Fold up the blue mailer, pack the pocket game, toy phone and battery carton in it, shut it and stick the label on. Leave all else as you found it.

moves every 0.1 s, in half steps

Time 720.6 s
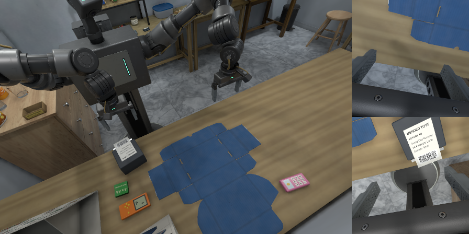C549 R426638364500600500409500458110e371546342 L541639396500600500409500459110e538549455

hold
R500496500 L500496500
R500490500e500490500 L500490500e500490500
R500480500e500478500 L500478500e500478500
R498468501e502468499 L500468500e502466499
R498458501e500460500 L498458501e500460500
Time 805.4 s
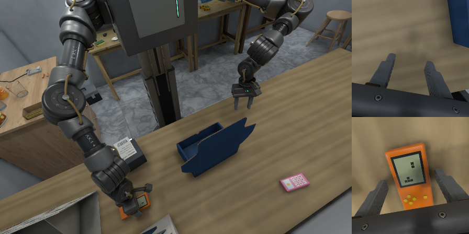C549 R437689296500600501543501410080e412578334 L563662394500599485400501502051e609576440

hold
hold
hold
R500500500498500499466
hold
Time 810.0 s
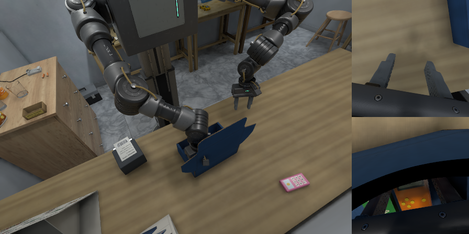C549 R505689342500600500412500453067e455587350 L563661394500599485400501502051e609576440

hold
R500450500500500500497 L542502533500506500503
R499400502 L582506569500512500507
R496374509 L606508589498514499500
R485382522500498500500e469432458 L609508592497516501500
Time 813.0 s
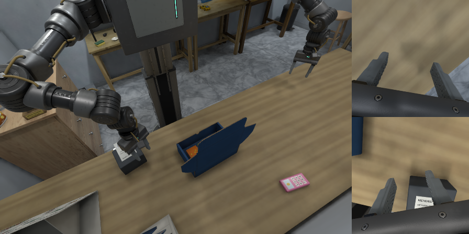C549 R445657337511599492439500420050e382562339 L660669454490599486417500556073e622561488

R496500500 B500500438
L499498497 B500500431
B500500427
B500500424
B500500421
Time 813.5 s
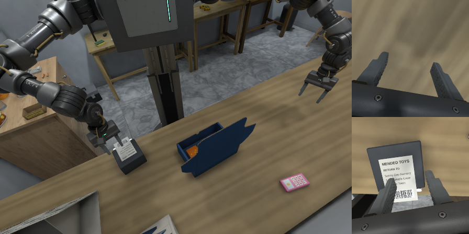C549 R412657346509599489421500439050e351562364 L649669403487599489434500575073e622561446

B500500420
B500500424
B500500427
B500500432
B500500439
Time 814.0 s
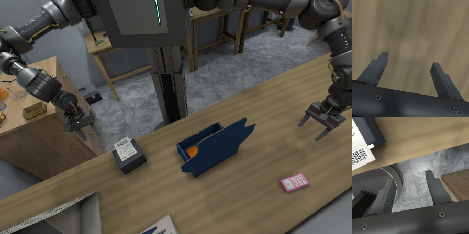C549 R380657364506599487407500463050e327562399 L623669354484599493458500591073e609561403

B500500448
B500500458
L502500501 B500500469
R502500499 L503500503 B500500480
B500500491
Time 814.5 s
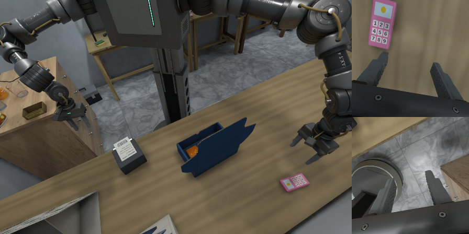C549 R365657377504599486403500477050e318562419 L605669332484599495472500596073e599561382

R504498499 L503502503
hold
hold
L500498500
hold
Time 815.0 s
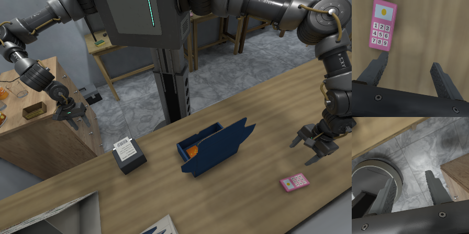C549 R366657378503599486403500477050e318562419 L605669332484599495472500596073e598561382

hold
hold
L511508464502500489500
L522516429507502478500
L522520406510502473500e393552387
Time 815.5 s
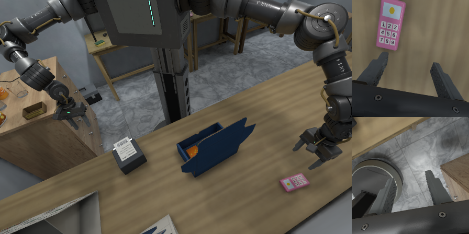C549 R366657378503599486403500477050e318562419 L608671326490599497472500596073e592565375

L516512425507502478500
L508500457502502487500
L504498492
hold
hold
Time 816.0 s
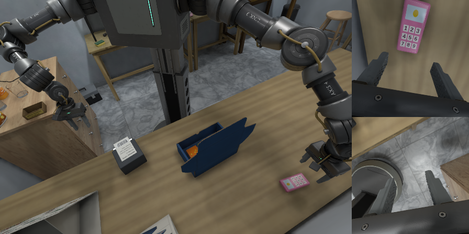C549 R366657378504599486403500477050e318562419 L610672316500600500473500596073e580571363

L477520489
L455542480
L443554477
L451556481
L466556488
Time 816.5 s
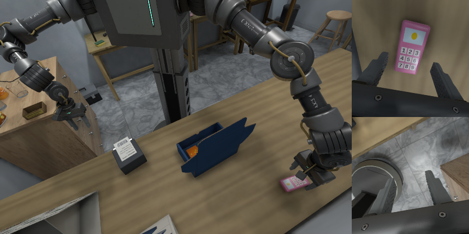C549 R365657377504599486403500477050e318562419 L600682312500600500473500596073e572579359

L483554495
L493540498
L497522497
L501508497
L500502500
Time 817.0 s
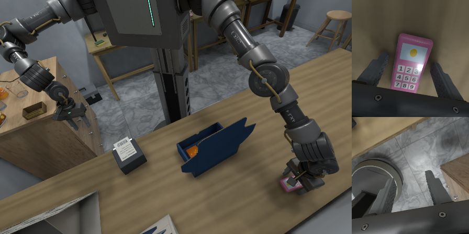C549 R366657377504599486403500477050e318562419 L598690311500600500473500596073e562590359

hold
L501500502500500500465
hold
L500500500
hold
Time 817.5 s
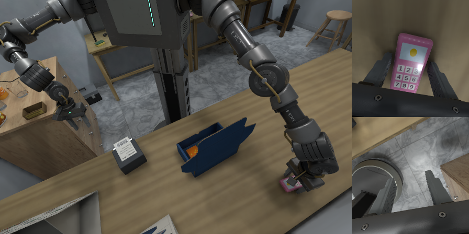C549 R366657378504599486403500477050e318562419 L598690311500600500473500596054e562590359

hold
hold
L500498500
L500488500
L500472500
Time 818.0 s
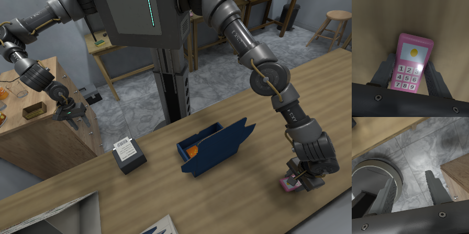C549 R366657378504599486403500477050e318562419 L598689311500600500473500596049e563589358

L500440500
L498416501
L499432503
L499470503
hold
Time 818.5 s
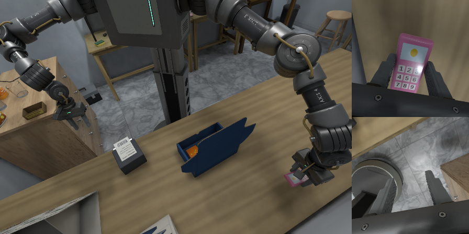C549 R366657378503599486403500477050e318562419 L598676312500600500473500596049e576574360

hold
hold
hold
hold
L501498504
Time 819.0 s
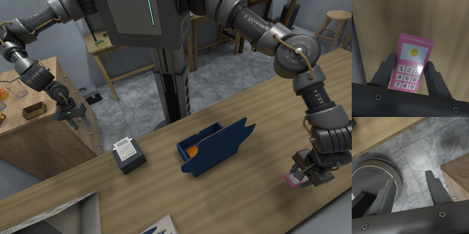C549 R366657378503599486403500477050e318562419 L598677311500600500473500596049e575574360

hold
hold
hold
L500498500
hold
L486480507
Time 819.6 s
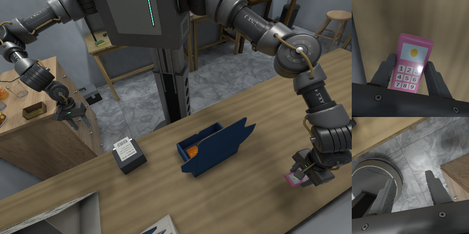C549 R366657378503599486403500477050e318562419 L598676312500600500473500596049e576574360

L459444516498496501500
L439410525499494503500
L427392534499492503500
L419386536499492504500
L417384535499492504500
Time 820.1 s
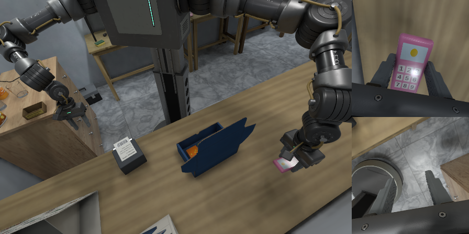C549 R366657378504599486403500477050e318562419 L581652319499600498468502595049e592558373

L418386533501492504500
L419386534501492504500
L421392534501492504500
Re500500500 L436410529501494502500e502464499
Re500500500 L448430522503494501500e495454493
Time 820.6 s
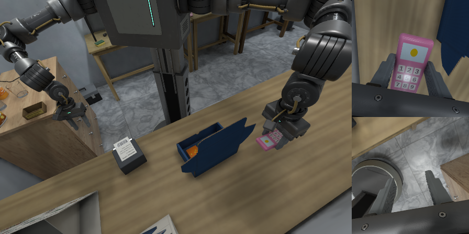C549 R366657378503599486403500477050e318562419 L563626326497600497462502592049e597549378

L455440518e494448494
L453440518501496504500e492450494
L446430521501494502500e489442491
L440422527501494502500e487434492
L425420534501492502500e478434486
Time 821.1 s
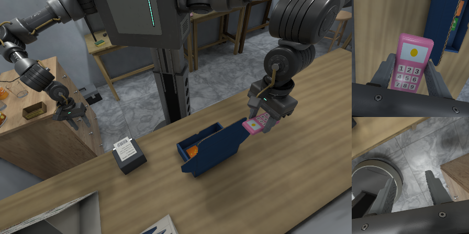C549 R366657378503599486403500477050e318562419 L550609332496600496457502590049e595535376

L404426542501490504500e472436480
L387452546499488504500
L377490549499488504500
L380534550499488504500
L385568546499488504500e421490426
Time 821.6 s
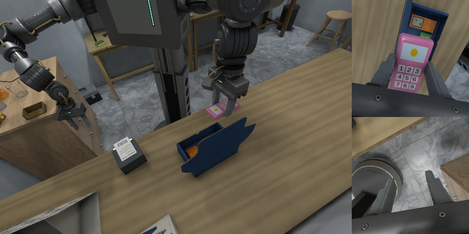C549 R366657378503599486403500477050e318562419 L521605344494600494448502585049e584523367

L392588544499490504500
L398596542499490504500
L400600541499490504500
L400600541499490504500
L399602543499490504500e368572429
